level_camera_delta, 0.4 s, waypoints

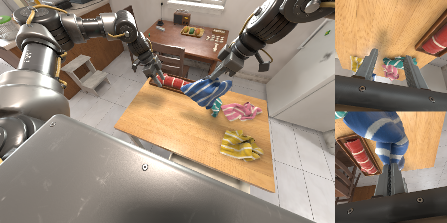R 186 302 362, -28 94 21, -38 9 -92, 3. L -35 437 478, 43 89 -11, 26 -1 97, 48. Base. Camera 1520, 0 84 54, 100 0 0

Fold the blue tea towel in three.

R500500500500500500499 L512474483491507475496 B500500500
